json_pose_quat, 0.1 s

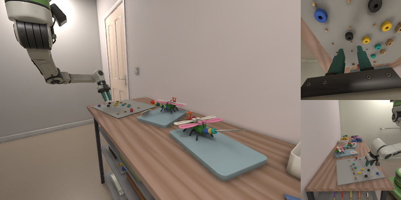R 784 210 75, 1 -47 -88, 100 3 0, 33. Base. Camera 158 -769 325, 75 62 -23, 64 -77 -1
{"arm": {"position": [0.784, 0.210, 0.075], "rotation": [0.173, 0.677, 0.695, -0.169], "gripper": 0.033}, "base": [0.000, 0.000, 0.000]}

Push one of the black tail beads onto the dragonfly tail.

{"arm": {"position": [0.784, 0.210, 0.073], "rotation": [0.173, 0.677, 0.696, -0.168]}}
